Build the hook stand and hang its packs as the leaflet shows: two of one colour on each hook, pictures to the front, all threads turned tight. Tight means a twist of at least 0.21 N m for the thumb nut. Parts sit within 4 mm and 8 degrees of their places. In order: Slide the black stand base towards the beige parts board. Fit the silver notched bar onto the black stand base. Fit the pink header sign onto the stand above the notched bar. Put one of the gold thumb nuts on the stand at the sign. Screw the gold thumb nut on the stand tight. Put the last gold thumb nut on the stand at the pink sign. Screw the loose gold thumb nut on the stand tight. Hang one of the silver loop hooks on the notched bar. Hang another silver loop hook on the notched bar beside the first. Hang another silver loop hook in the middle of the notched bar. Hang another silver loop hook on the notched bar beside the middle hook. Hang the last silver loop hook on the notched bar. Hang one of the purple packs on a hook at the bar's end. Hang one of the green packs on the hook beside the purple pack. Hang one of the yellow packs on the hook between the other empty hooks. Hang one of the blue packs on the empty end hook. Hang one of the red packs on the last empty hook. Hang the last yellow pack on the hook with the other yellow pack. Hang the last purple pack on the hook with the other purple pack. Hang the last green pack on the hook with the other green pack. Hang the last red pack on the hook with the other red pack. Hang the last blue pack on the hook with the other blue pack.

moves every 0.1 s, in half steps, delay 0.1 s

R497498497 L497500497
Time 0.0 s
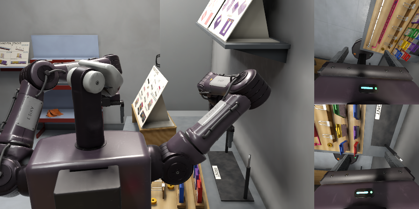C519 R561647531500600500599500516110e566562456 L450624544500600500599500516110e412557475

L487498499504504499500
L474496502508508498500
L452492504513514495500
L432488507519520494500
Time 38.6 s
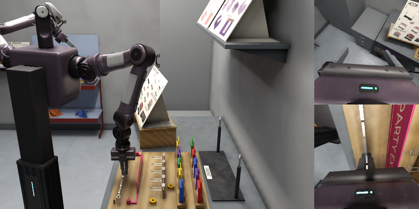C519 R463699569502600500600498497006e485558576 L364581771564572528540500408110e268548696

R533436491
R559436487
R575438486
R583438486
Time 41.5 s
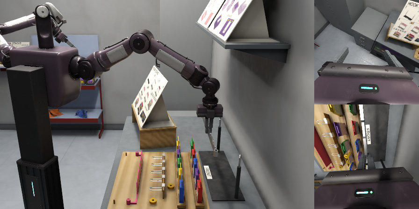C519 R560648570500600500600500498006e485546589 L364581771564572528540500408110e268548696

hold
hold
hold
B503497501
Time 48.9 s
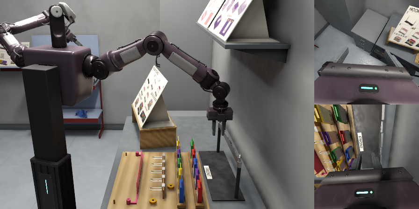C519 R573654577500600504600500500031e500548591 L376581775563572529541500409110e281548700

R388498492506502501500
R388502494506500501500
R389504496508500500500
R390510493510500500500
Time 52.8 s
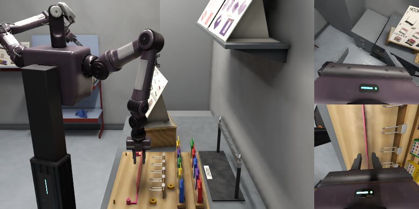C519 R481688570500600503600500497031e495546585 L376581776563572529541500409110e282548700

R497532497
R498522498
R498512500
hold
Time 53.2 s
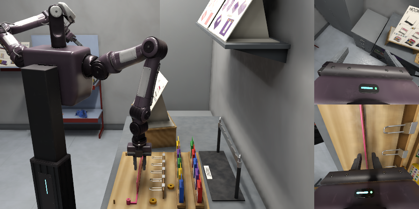C519 R481695569500600500600500497031e499553584 L376581775563572529541500409110e281548700

hold
R498498498500500500470
hold
hold
R500500498
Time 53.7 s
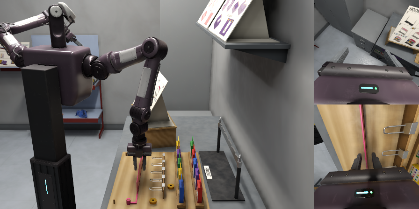C519 R481695570500600500600500497031e499554584 L376581775563572529541500409110e281548700

hold
R498500498
hold
hold
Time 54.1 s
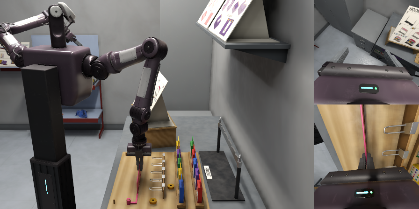C519 R481695570500600500600500497003e499554584 L376581775563572529541500409110e281548700

R500482498
R500462498
R504448499
R512444499
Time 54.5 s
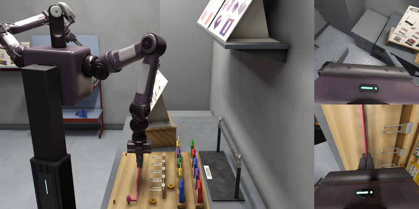C519 R481690569499600500600501497003e497550584 L376581775563572529541500409110e281548700

R531444500
R555446500
R576448500
R584448500
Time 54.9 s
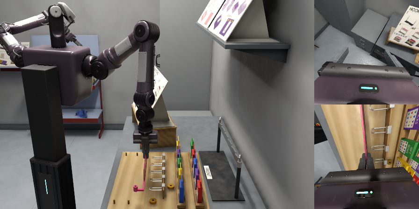C519 R490678570500600500600500497003e491536588 L376581775563572529541500409110e281548700

R589448503
R589450503
R589450503500498500500
R589450503
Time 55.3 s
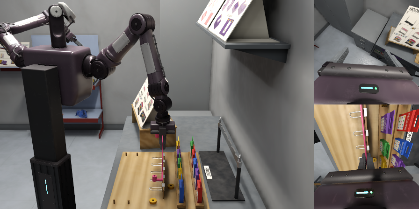C519 R510667571499600500600501497003e486528593 L376581775563572529541500409110e281548700

R590454507
R592456509
R592456507502498498500
R592458507
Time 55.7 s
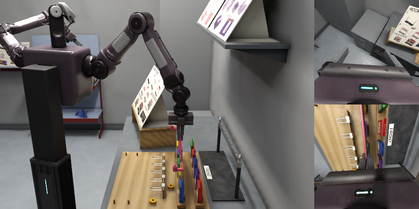C519 R531657573499600500600501498003e485527595 L376581775563572529541500409110e281548700

R592458507
R593458506
R593458506
R592460507498498498500
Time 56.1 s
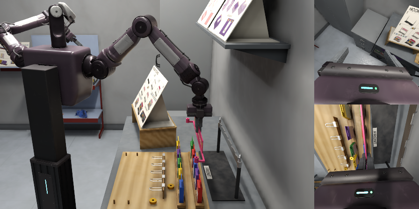C519 R552648575500600500600500499003e488530595 L376581775563572529541500409110e281548700

R586460508
R579462507
R560472505
R537482502
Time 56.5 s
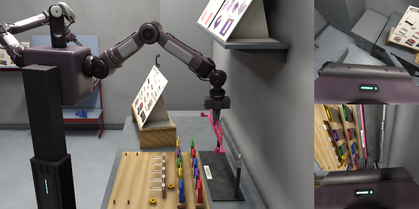C519 R571640577500600499600500499003e495537597 L376581775563572529541500409110e281548700

R516488501
hold
R498496498
hold
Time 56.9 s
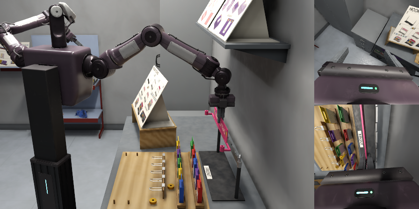C519 R575638578500600499600500499003e497540598 L376581775563572529541500409110e281548700

hold
hold
hold
hold
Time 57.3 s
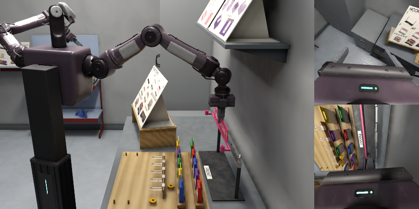C519 R575638578500600499600500499003e497540598 L376581775563572529541500409110e281548700

hold
hold
hold
R496496499
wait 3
R516496499
R538496498
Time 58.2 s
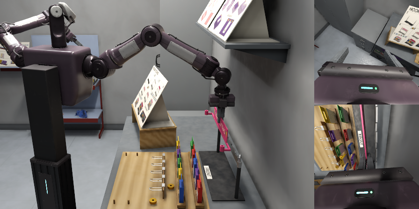C519 R575638578500600499600500499003e497540598 L376581775563572529541500409110e281548700

R559498497498498502500
R575498498
R563506499498500500500
R540516497
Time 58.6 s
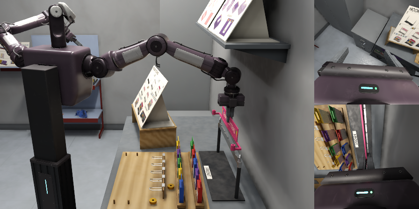C519 R588638578499600499600501500003e505554599 L376581775563572529541500409110e281548700

R518514496
R501510496
R494512499
R493520497
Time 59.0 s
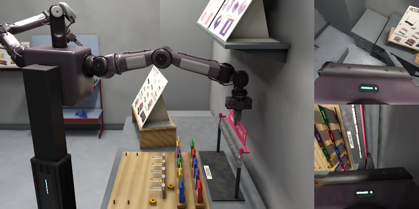C519 R594642577499600498600501500003e508565599 L376581775563572529541500409110e281548699

R495528497
R495532497
R495524497
R493514497
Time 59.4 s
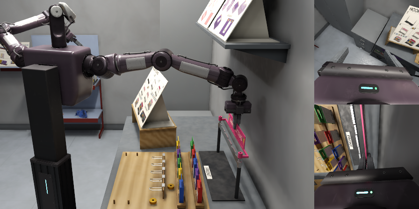C519 R594647578499600498600501500003e509569599 L376581775563572529541500409110e281548700

R493504497
R493498497
hold
hold
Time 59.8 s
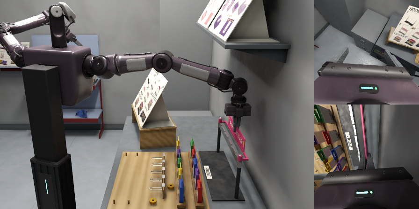C519 R594650578499600499600501500003e509570598 L376581775563572529541500409110e281548699

R493498497500500500500
R493500497
R493500495500500500500
R493500495502500500500
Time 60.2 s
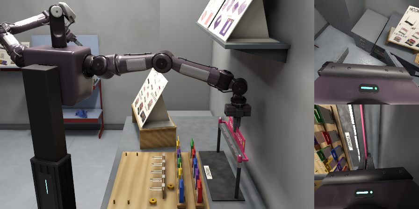C519 R594650578500600499600500500003e509570598 L376581775563572529541500409110e281548699

hold
hold
R493498497500500500521
hold
hold
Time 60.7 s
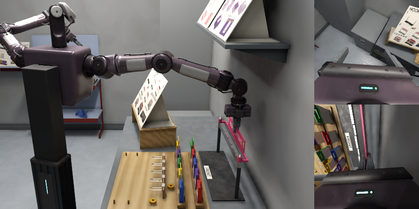C519 R594651577500600500600500500003e509570598 L376581775563572529541500409110e281548699

hold
R496496499
hold
R496494499
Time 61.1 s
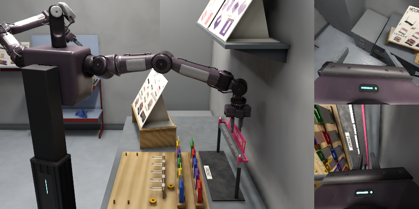C519 R593651577500600500600500500024e509571598 L376581775563572529541500409110e281548700

R496478499
R496460499500498500519
R494450499500492500500
R487448497500484500500
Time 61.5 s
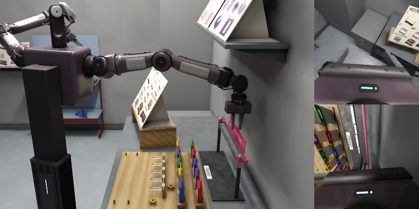C519 R594645577500600500600500501024e508568598 L376581775563572529541500409110e281548700

R465444489500466500500
R437448481500450500500
R410470472500442500500
R393498468500442500500e457414509
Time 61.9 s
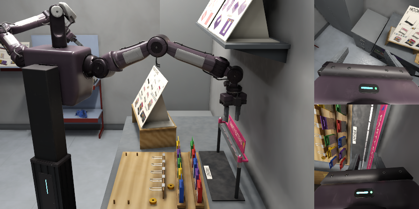C519 R585635575500600500595500530043e503552597 L376581775563572529541500409110e281548699

R389528469500444502500e469442519
R393550470500446502500
R400562473500442502500
R402564472500436502500
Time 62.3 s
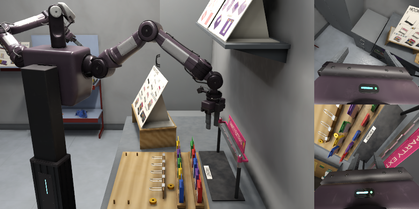C519 R561642568500600500573500568043e495537600 L376581775563572529541500409110e281548700

R400562473500432500500
R398560473500432500500
R405556476500438500500
R416552479502446500500
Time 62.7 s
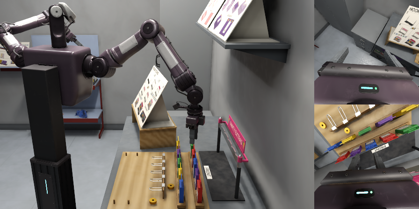C519 R540656562500600500531500595043e497537605 L376581775563572529541500409110e281548700

R437540483500460500500
R459526489500474500500
R478510494500488500500
R491502498
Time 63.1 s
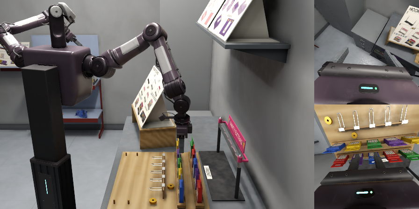C519 R528664559500600500504500600043e500541607 L376581775563572529541500409110e281548700

hold
hold
B499499500
B491497500
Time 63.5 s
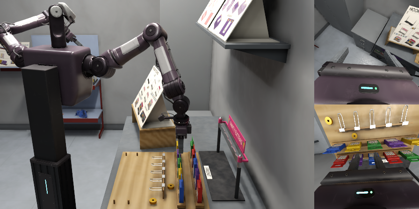C519 R528664559500600500504500600043e500541607 L376581775563572529541500409110e281548700

B477494501
B466492501
B466492501
B476494501
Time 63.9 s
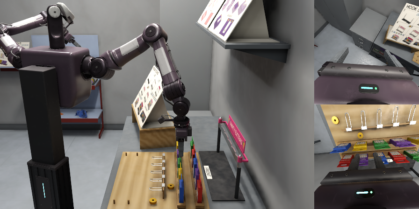C519 R527664548500600499504501600043e499541598 L375581765563572529542500409110e280548690

hold
hold
hold
hold
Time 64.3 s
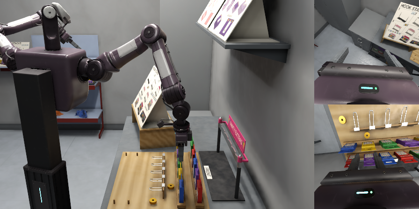C519 R527664544500600500504500600043e498541592 L374581760563572529542500409110e280548684

hold
hold
hold
hold
